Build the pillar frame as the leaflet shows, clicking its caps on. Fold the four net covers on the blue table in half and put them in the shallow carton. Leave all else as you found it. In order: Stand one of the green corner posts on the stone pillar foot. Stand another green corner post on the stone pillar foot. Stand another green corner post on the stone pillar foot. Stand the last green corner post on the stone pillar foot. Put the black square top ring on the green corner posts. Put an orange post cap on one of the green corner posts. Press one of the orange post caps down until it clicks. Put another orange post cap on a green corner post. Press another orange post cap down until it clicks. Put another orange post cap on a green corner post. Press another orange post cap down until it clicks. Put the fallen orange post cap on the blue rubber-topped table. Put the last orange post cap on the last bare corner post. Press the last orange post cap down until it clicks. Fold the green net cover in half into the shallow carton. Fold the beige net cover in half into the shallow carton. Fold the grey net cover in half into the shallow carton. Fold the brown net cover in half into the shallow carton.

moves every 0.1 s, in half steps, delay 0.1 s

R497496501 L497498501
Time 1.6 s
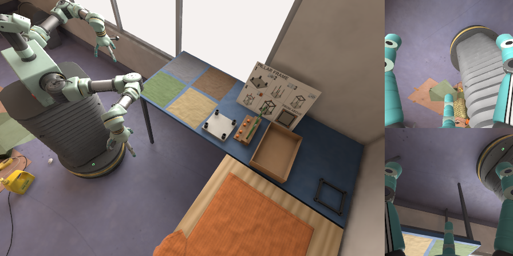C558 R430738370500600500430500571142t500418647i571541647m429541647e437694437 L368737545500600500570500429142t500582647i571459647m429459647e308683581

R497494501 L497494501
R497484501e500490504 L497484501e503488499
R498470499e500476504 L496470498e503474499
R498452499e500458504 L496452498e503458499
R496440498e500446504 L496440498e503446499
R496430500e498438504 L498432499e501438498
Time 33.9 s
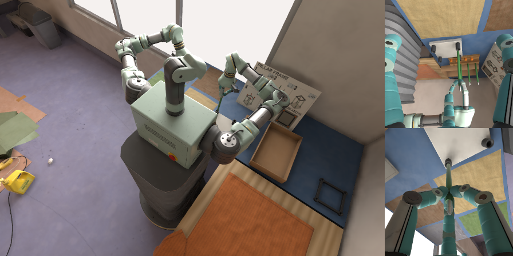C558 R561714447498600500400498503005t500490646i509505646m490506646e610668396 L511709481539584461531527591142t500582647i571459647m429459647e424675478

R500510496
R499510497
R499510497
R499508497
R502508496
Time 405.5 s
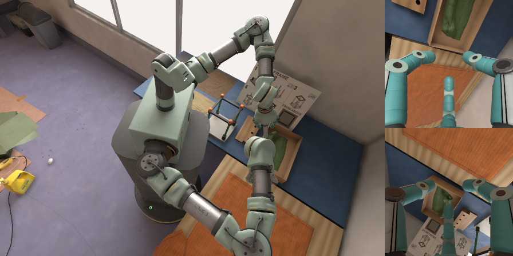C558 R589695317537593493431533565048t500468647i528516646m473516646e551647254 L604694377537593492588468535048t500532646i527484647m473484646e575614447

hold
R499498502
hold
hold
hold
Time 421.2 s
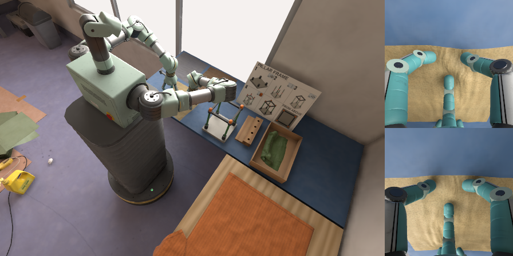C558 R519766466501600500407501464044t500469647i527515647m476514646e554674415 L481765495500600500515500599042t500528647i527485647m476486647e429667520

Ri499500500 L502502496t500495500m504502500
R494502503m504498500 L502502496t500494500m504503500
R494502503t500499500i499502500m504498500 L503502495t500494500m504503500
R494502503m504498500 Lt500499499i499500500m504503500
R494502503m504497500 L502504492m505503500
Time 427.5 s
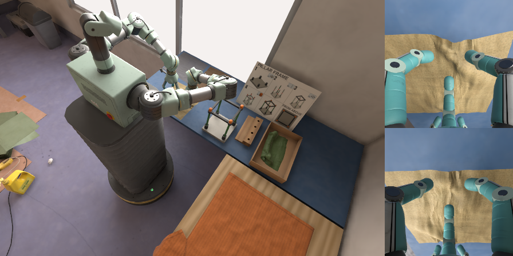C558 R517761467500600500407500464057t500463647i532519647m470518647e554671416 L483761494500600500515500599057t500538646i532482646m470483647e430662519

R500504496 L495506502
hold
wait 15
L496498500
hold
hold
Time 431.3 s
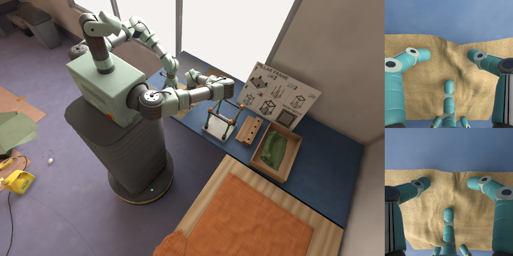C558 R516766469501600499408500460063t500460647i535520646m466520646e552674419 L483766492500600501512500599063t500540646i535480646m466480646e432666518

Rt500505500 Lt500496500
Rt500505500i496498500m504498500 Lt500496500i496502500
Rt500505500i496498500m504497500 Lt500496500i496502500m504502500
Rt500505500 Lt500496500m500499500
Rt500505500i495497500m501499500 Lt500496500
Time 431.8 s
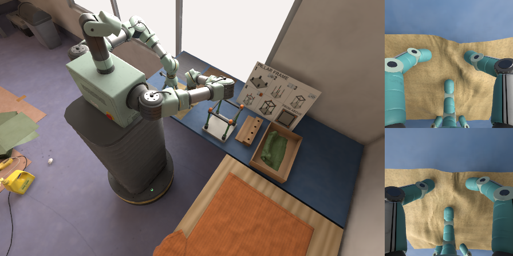C558 R516766469501600500408500460055t500468647i532519647m467519647e552674418 L483766492500600500512500599058t500534646i534481646m466481646e432666518

Rt500505500 Lt500496500i495502500
Rt500505500m501500500 Lt500496500
Rt500505500i499500500m501500500 Lt500496500m500499501
Rt500505500 Lt500496501i499500500
Rt500505500m501500500 Lt500496501
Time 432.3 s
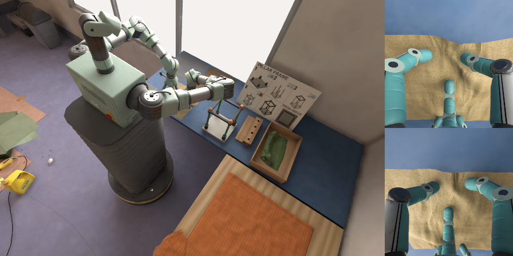C558 R516766469501600499408500460050t500476647i532518647m467519647e552674418 L483766492499600500511500599054t500528646i533481647m465481646e432666518

Rt500505500 Lt500495500
Rt500505500 Lt500494499
Rt500505500 Lt500493499i500501500
Rt500505500 Lt500494500
Rt500505500 Lt500495500
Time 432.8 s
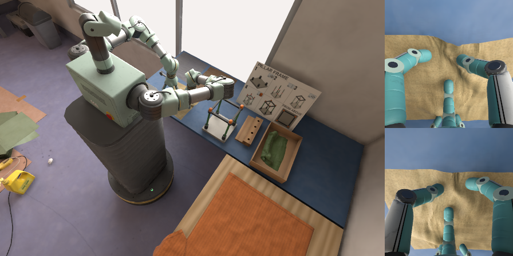C558 R516766469501600499408500460045t500483647i532519647m467519646e552674419 L483766492500600501511499599050t500521647i533481647m466480646e432666518

Rt500505500 Lt500495500
Rt500506500 Lt500494500
Rt500503499i497497499m503498500 Lt500496500
Rt500506497i491494498m508495499 Lt500496498i495503499m505504499
Rt500508496i489493497m510494498 Lt500492496i490506497m510507497
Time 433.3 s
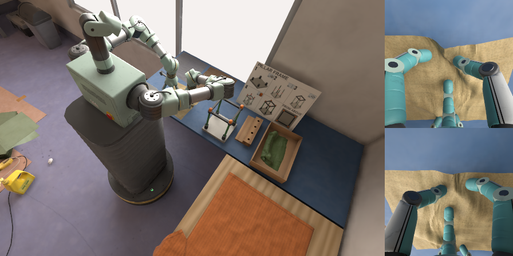C558 R517766469501600499408501460041t500488647i531519647m468519647e552674419 L483765493500600501511499599046t500516648i533481647m466479647e432665518

L496504495i490506497
Ri494496498m509496498 Lm509506498
Rt500502499m508496498 Lt500497499i496502499m506504499
Rt500502500
Ri499499500 Lt500498500i498501500m505503500
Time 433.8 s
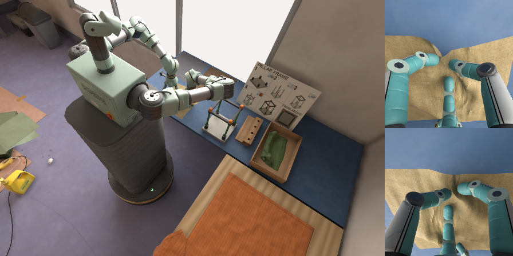C558 R516766469501600500408501460024t500496643i520512644m472515645e552674419 L483766492500600501512499599026t500508644i522487644m475485644e432666518

Ri499499500m507497498 Lt500498500i498501500
Rt500501499i498499500m508496498 Lt500498500i498501500m503502500
Rt500502499 Lt500497500i498501500m504502500
Rt500502500m504498500 Li498501500m504502499
Lt500497499i498501500
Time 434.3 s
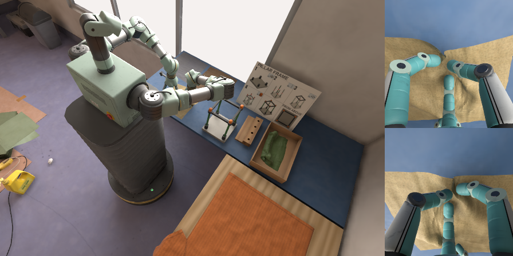C558 R517766469501600499408501460016t500498643i519511644m478512644e552675418 L483766492499600501512499599020t500505644i520488644m477487645e432666518

Rt500501500i499499500 Lt500497499i497502500m504502499
Rt500502500i498499500m503499500
hold
Rt500502500i498499500 Lt500498500i498501500m502501500
Rt500502500i498499500m503498500 Lm502501500
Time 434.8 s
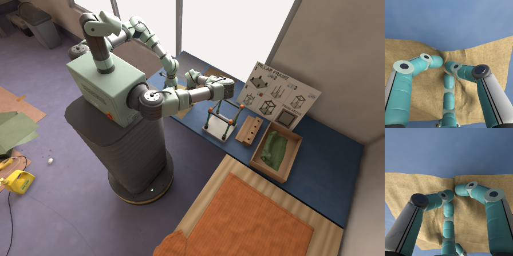C558 R516766469501600499408501460013t500501643i517510644m480511644e552675418 L483766492499600501511499599013t500502643i517490644m482489644e432666518

Lt500498500
Rt500502500i498499500m504498499 Lt500498500i498501499m502501500
Rm504498499 Lt500497499i498502499
Rt500502500i498499500m504498499 Li497502499
Rt500502499m504498499 Lt500497499m502502499
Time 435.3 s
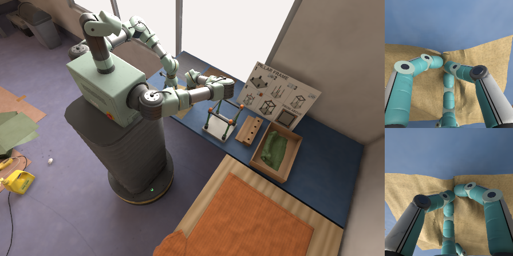C558 R516766469501600499408501460012t500503644i515509644m481511644e552675418 L483766492499600501511499599010t500501644i516490644m483490644e432666518

Ri497498499m504498499
Rt500503499m503498499
Lt500497499
Lm502502500
Rt500503499i497497499m501499500
Lt500496499i497503499
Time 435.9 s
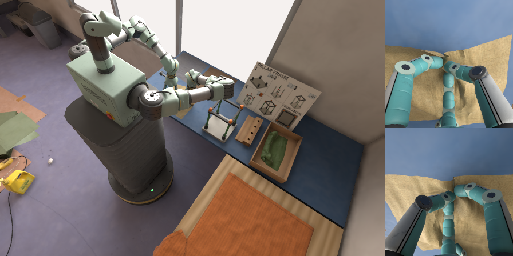C558 R517766469501600499408501460009t500504644i515510644m485508643e552675419 L483766492499600501512499599009t500500645i515490644m484490644e432666518

Rm501499500 Lm502502499
Ri496497499m502499500 Lt500496498
Lt500495498i497504499m503502499
Ri496496498
Lm503503499
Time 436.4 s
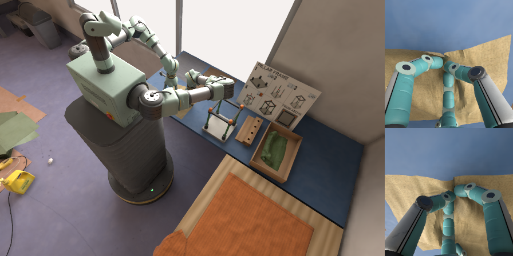C558 R517766469501600499408501460009t500504644i515510645m486508644e552674419 L483766493499600501511499599008t500500645i515490645m485490644e432666518

Li496504498
hold
Lt500495498
hold
Lm503503499
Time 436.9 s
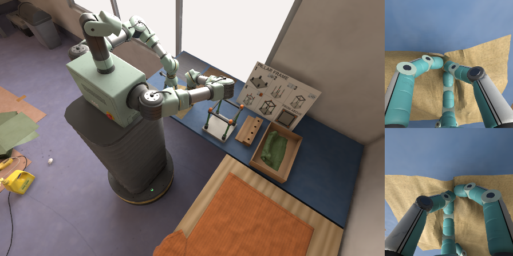C558 R517766469501600499408501460009t500504645i515510645m486508644e552674419 L483766493499600501511499599008t500500646i514490645m485490645e432666518

Lt500494497i496505498
hold
hold
Lm504504498
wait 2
R496496498 L497496496
R496490498 L497492496
R496482498 L497482496
R498472499 L498474499
R498466499 L498468499
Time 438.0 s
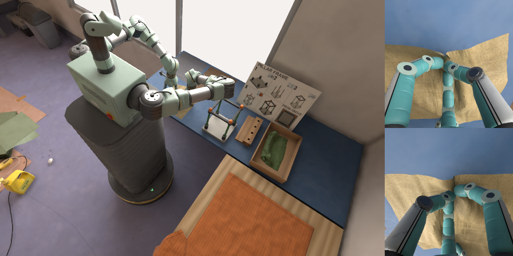C558 R516765469501600499408501460008t500504645i515509645m486508644e552674418 L483764492499600501511499599008t500499646i514490645m486490645e432665518

R498466499 L497468501
R498470499 L497472501
R498478499 L496478500
L496486498
R498492499 L498490499
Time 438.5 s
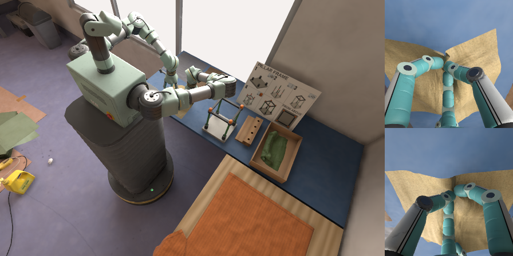C558 R516759469501600499408501460008t500504645i515509645m486508644e553670418 L483759492499600501511499599008t500499646i514490645m486490645e431661518

hold
hold
hold
R496488500501500498500 L496488500503500499500
R495476502504500497500 L496478500504500497500
R494460503507500495500 L495462502507500495500
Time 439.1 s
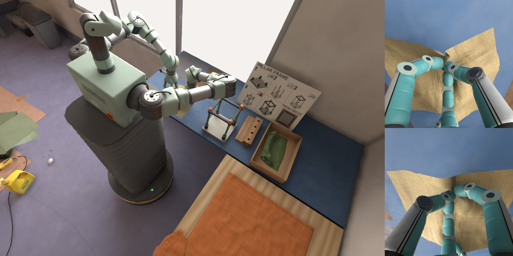C558 R517759469501600499408501460008t500504645i515509645m486508644e553670418 L483758492499600501511499599008t500499646i514490645m486490645e431660518

R494448503510500494500 L494450503508498493500
R493440505511500492500 L494440503511498492500
R493438505511500492500 L493438505511498492500
R493438505511498492500 L494438506511500492500
R493438505511498492500e501456498 L494438506511500492500
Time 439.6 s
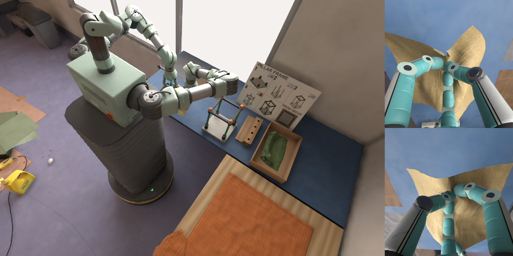C558 R516749470505600506409507460008t500504645i515509645m486508644e554664417 L482749493504600507510493599008t500499646i514490645m486490645e429651519

R494436506511500492500 L494438506509500491500
R493436505511500492500 L494438503509500491500
R493438505511500492500 L494438503511500492500
R493438505511498492500 L494436503511500492500
R493438505511500492500 L494436503511500492500
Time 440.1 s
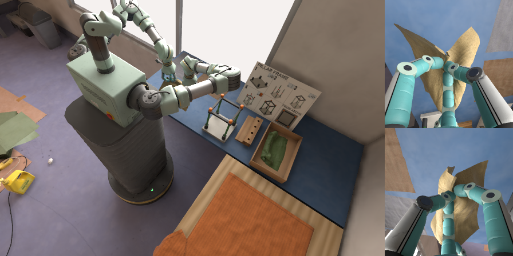C558 R515737471511599514409515460008t500504645i515509645m486508644e554655416 L482737495510599514510485598008t500499646i514490645m486490645e426640519

R493438505511500492500 L493438505511500492500
R493438505511500492500 L493438505511498492500
R493438505511498492500 L493438505511498492500
R493438505511498492500 L495438504511498492500
R493438505511500492500 L495438504511500492500
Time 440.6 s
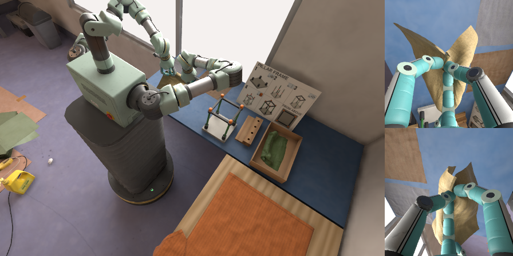C558 R514725473516596521411523462008t500504645i515509645m486508644e554647415 L481724496515596522508477597008t500499646i514490645m486490645e423629517

R493438505511500492500 L494438503511500492500
R493438505511500492500e490456497 L493440505509500491500
R494446503508498493500 L494448503508500493500
R494458503507500495500 L495458504507500495500
R496474503 L497474501
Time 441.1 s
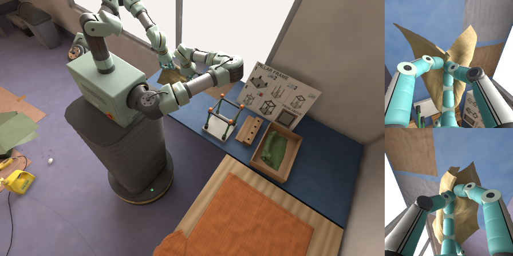C558 R513712474521594529412531463008t500504645i515509645m486508644e552639414 L480712498520594529506470595008t500499646i514490645m486490645e418620514

L497486501
hold
hold
hold
hold
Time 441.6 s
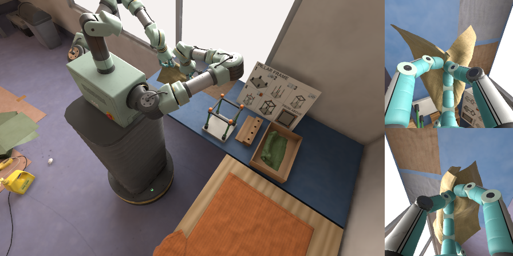C558 R513710475522593530413532464008t500504645i515509645m486508644e552636414 L480709498521593530506468594008t500499646i514490645m486490645e417618513

hold
hold
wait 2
R494488506503500499500 L496488507502500496500
R490476515508500498500 L492476519506502494500
R484456530514502496500 L488458535509504491500
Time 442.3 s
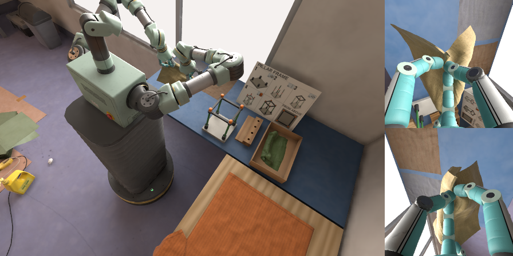C558 R513709475522593531413533464008t500504645i515509645m486508644e552636414 L480709499522593531506467594008t500499646i514490645m486490645e417617513

R481444540516504495500 L486444547513506489500
R479436548519506494500 L484436555516506488500
R478434550519506494500 L483434557516508488500
R477434551520506492500 L483434557516508488500
R478434550520506492500 L483434557516508488500
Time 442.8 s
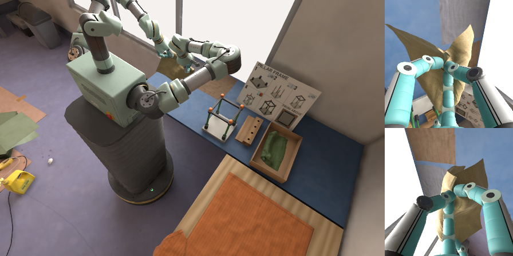C558 R510698484526587541413540471008t500504645i515509645m486508644e548631417 L478698509530587538507458591008t500499646i514490645m486490645e406614515

R477432551522506493500 L485432558516506486500
R478432550522504493500 L485434558516506486500
R479432548521504495500 L485432558516506486500
R479434548521504495500e465466522 L485434558516506486500
R481434549521506495500e465468522 L485434558516506486500
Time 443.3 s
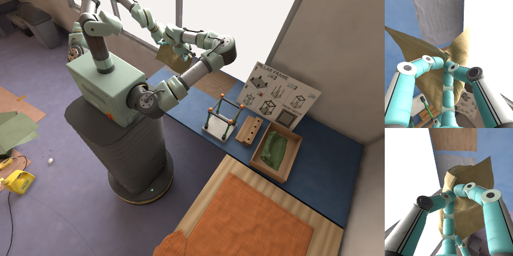C558 R506684495532579552414547480008t500504645i515509645m486508644e542624422 L475684521540580545507448585008t500499646i514490645m486490645e391612517

R481436549520506492500 L486436556516506488500
R483444541517504493500 L486444547515506490500
R486454531514504496500 L490454536511506492500
R491472518508502498500 L493470521
R496484507
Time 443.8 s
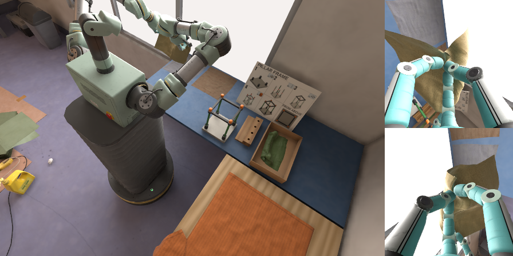C558 R503673505537572559415552489008t500504645i515509645m486508644e535618426 L473673532548572551506440580008t500499646i514490645m486490645e379614518

R500494500503500499500 L500494500503500499500
hold
hold
hold
hold
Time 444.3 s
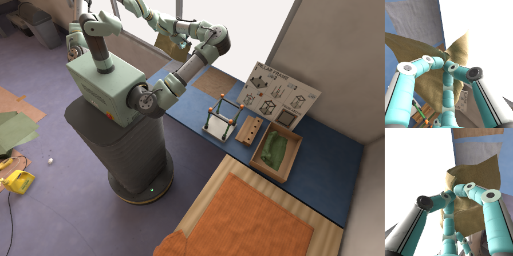C558 R502672506537570560416553490008t500504645i515509645m486508644e534617427 L473672533549570551506439579008t500499646i514490645m486490645e377614518

hold
R501498494 L500498496
L503498495
hold
hold
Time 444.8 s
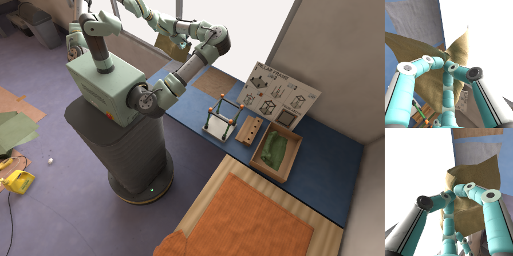C558 R503672505537571560416553490008t500504645i515509645m486508644e535617427 L473672533549570551506439579008t500499646i514490645m486490645e377614518

hold
L499496497
hold
hold
hold
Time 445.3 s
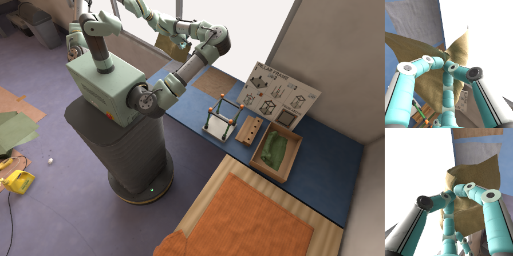C558 R503672505537570560416553490008t500504645i515509645m486508644e535617427 L473672533549570551506439579008t500499646i514490645m486490645e378614518

B500499497
B498495488
B496490474
B494484459
B493478445
B491474435
